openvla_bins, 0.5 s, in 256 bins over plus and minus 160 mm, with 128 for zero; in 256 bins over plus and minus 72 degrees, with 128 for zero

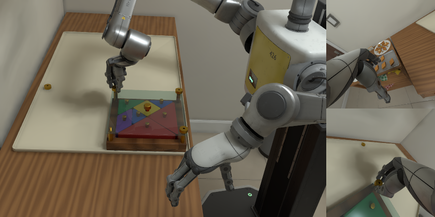R -165 -78 1352, -7 82 57, -53 -51 67, 18, tips 16 34 134, 26 67 135, 7 68 135, -11 45 61. L 77 162 789, -6 82 57, 97 -9 23, 104, tips 9 10 133, 25 -112 135, 6 -113 135, -11 -113 131. Base. Camera 810, 6 -82 -57

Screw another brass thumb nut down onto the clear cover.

129 128 128 122 208 184 7 128 131 127 128 128 128 128 127 127 128 129 127 128 128 128 128 128 128 255 128 128 128 128 128 128 128 128 128 128 128 128 128 128 128
